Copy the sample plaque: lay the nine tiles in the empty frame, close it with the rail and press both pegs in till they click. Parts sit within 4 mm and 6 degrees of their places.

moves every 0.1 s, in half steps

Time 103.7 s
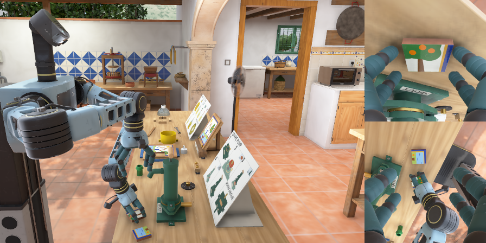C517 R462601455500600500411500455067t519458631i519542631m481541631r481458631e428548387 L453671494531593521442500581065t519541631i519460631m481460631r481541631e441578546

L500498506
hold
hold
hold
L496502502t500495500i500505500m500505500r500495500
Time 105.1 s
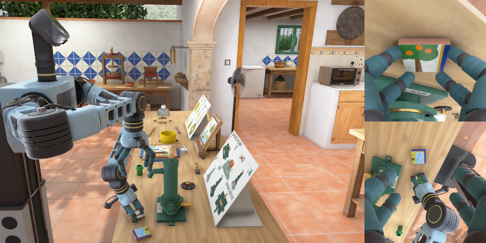C517 R462601455500600500411500455067t519458631i519542631m481541631r481458631e428548387 L452671494530593522442500581052t519533630i519465631m481480629r481520629e441579546

L464500472501502498500t500492500i500513499m500498501r500502501e484528481
L464500469t500494500i500511499m500494502r500506502e484520476
L474500478t500495500i500509500m500493502r500507502
L485500490500500500500i500507499m500493501r500506501
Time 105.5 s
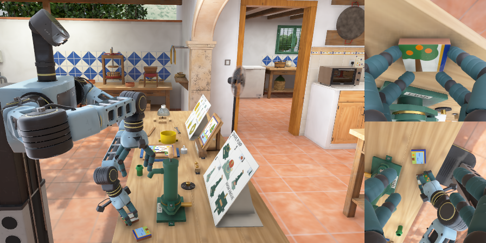C517 R462601455500600500411500455067t519458631i519542631m481541631r481458631e428548387 L447671489531593522442500582053t519534631i519464631m481478630r481522630e439583542

Lt500496500i500506500r500505501
Lm500496500r500504500
Lt500497500i500506500
Lt500498500i500504500r500502500
Lt500499500i500502500m500501500r500499500
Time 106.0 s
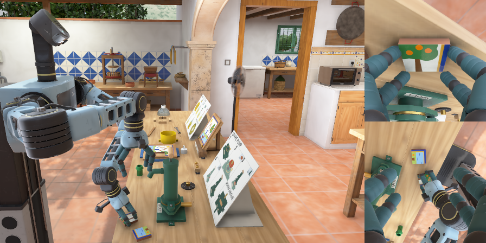C517 R462601455500600500411500455067t519458631i519542631m481541631r481458631e429548387 L446671488531593522442500582054t518534631i519464631m481472630r481528630e439583542

L499498502t500501500i500499500m500501500r500499500
Lt500503500i500497500m500498500r500502500
L500496503t500505500i500495500m500495500r500505500
L500480503t500509500i500492500m500488501r500512501
L499460502t500505500i500496500m500489501r500511501
L499442502i500500499
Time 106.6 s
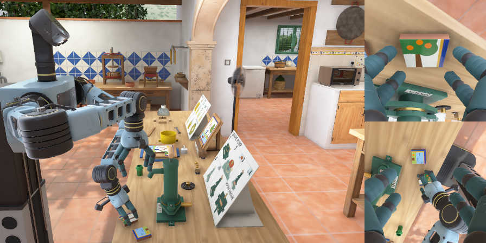C517 R462601455500600500411500455067t519458631i519542631m481541631r481458631e429548387 L446669488530593522442500582067t518541632i519458631m481465631r481535631e439581543

L499436502i500502500
L499442502m500498500
L499456502
L499472502
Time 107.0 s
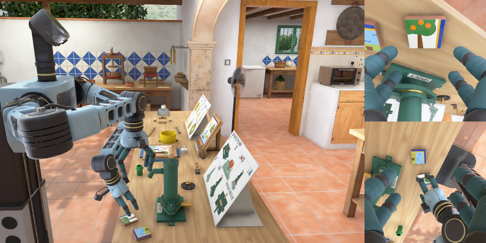C517 R462601455500600500411500455067t519458631i519542631m481541631r481458631e428548387 L447659488531593521442500582067t518542632i519459631m481460631r481540631e442575545

hold
hold
hold
L497490503499488502500i500499500m500499500r500501500
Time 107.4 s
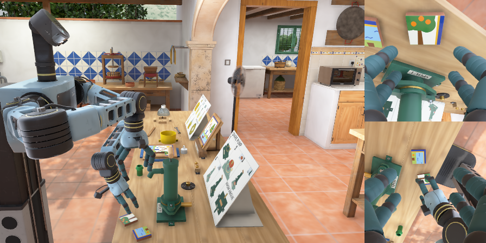C517 R462601455500600500411500455067t519458631i519542631m481541631r481458631e428548387 L447656488531593522442500582067t518542632i519459631m481460631r481540631e442575545

L499482502496474505500
L499480502491450508500
L500484500485428511500
L500486503481408513500e495530527
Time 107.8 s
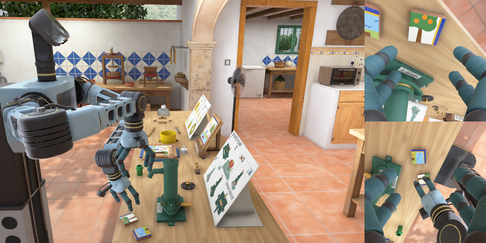C517 R462601455500600500411500455067t519458631i519542631m481541631r481458631e429548387 L447653488520595524423500563067t518542632i519458631m481459631r481541631e442576547

L502488504478398513500
L502488504475394508500
L500488506473394503500
L499488504474394499500
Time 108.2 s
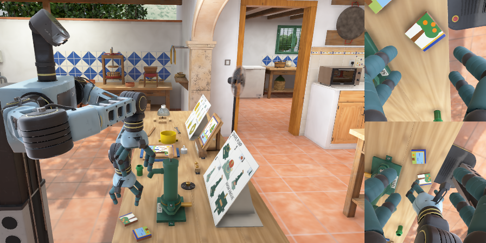C517 R462601455500600500411500455067t519458631i519542631m481541631r481458631e428548387 L447652488502598518401500512067t518542632i519458631m481459631r481541631e441581554

L497488503474398496500
L497488503480412493500
L497492503482430493500
L497496503491458495500
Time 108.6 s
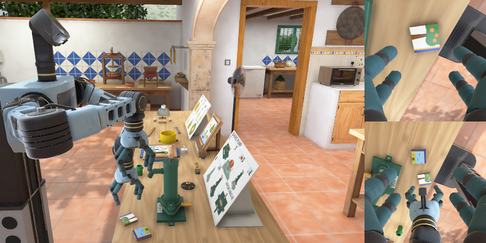C517 R462601455500600500411500455067t519458631i519542631m481541631r481458631e428548387 L447649488499600502414500449067t518542632i519458631m481459631r481541631e440584563

L499498502496480499500
L499498502
hold
hold
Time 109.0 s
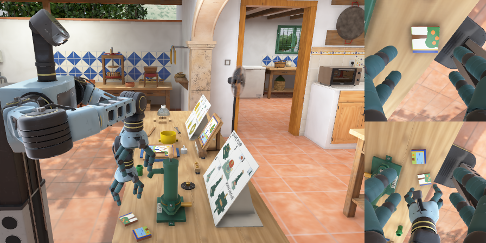C517 R462601455500600500411500455067t519458631i519542631m481541631r481458631e428548387 L447649488499600500419499442067t518542632i519458631m481459631r481541631e439585564

L497522503i500501500m500501500r500499500
L496546502500500497500t500496500i500506500m500506500r500494500
L497568500t500501500i500500499m500500499r500500499e484532491
L497576500t500496499i500507499m500507499r500493499
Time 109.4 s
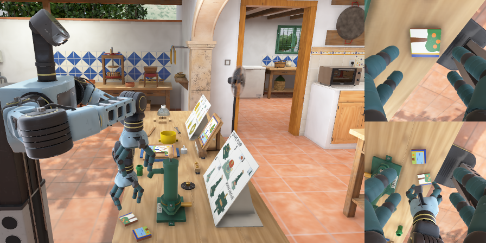C517 R462601455500600500411500455067t519458631i519542631m481541631r481458631e428548387 L447656488500600500419500442063t518540632i519461631m481462631r481538631e438587563

L499580502t500500499i500499500m500498500r500502500
L497576503
L497562503
L497544503i500498500
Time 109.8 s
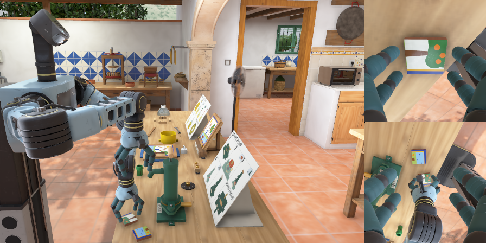C517 R462601455500600500411500455067t519458631i519542631m481541631r481458631e428548387 L447670488500600500419500442063t518540631i519461631m481461631r481539631e435593560

L499526502
L499510502
hold
hold
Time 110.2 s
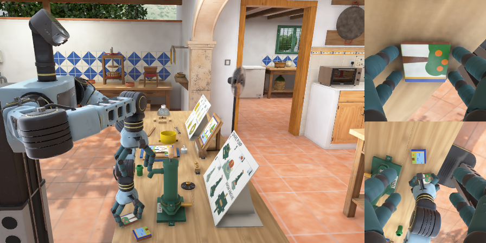C517 R462601455500600500411500455067t519458631i519542631m481541631r481458631e428548387 L447673488500600500419500442064t518540631i519460631m481460631r481540631e434594560

L499500502t500494501i500505500m500505500r500495500
hold
Li500505500
Lt500495500i500505500m500505500r500495500
Lt500500499i500501500m500500499r500495500
Lt500498500i500503500m500503500r500497500
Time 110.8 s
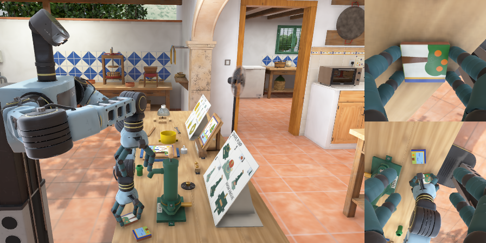C517 R462601455500600500411500455067t519458631i519542631m481541631r481458631e428548387 L447673488500600500419500442055t518535631i519464631m481464631r481536631e434594560

Lt500494499i500510499m500510499r500490499
Lt500489498i500517497m500517497r500484497
L497494503t500488498i500518497m500518497r500482496
L497482503m500517497
L497460500
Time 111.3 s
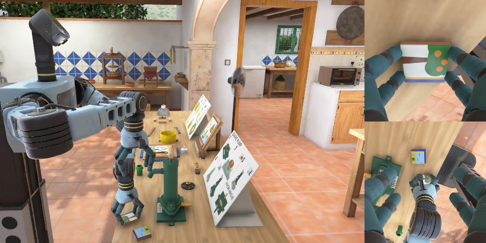C517 R462601455500600500411500455067t519458631i519542631m481541631r481458631e428548387 L446672488500600500419500442052t518534631i519465631m481466631r481534631e434594560

L497442500500496500500
L497442500499482502500
L497450500499464502500
L496454499500440500500
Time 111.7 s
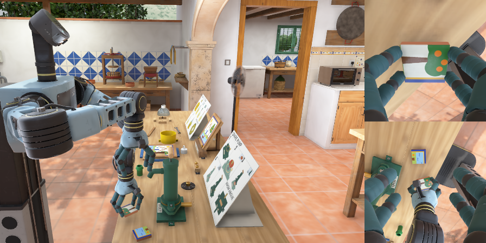C517 R462601455500600500411500455067t519458631i519542631m481541631r481458631e428548387 L446662488500600499425500434052t518534631i519465631m481466631r481534631e436591562

R497502503 L493450499502422501500
R498526509 L488446495502410501500
R500554516 L482446493500404500500e493514496
R500586524 L473454485500402500500e486522488
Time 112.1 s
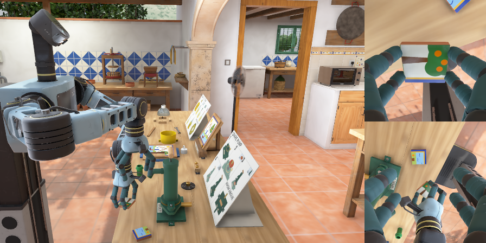C517 R463608457500600500411500455067t519458631i519542631m481541631r481458631e430549388 L444652486500600499476499403052t518534631i519465631m481466631r481534631e436592563

R501608530 L465464486500400500500e483528483
R501624533 L463466497500400500500
R501632535 L464464514500400500500
R500630534 L472462529502400501500
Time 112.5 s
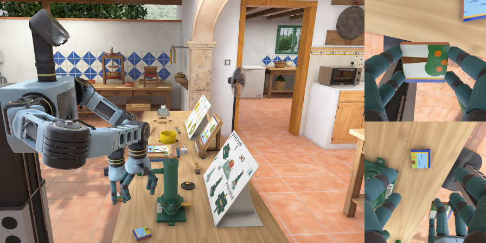C517 R463630462499600499411499455067t519458631i519542631m481541631r481458631e435556393 L438646486500600499537499407052t518534631i519465631m481466631r481534631e433596563

R501622533 L482462540502400501500e494506529
R501602527 L489462543502402501500e507484535
R500578521 L492464543502406501500e517470538
R498546511 L494468537502420501500e517468533
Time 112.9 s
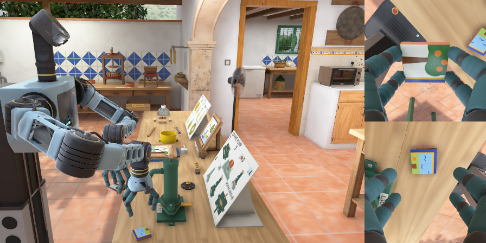C517 R464647467499600499411499455067t519458631i519542631m481541631r481458631e440565399 L436639493500600499583499444052t518534631i519465631m481466631r481534631e432595569

R498520506 L495476530502438501500e513470527
L497486519502462501500e510478516
hold
L497498503
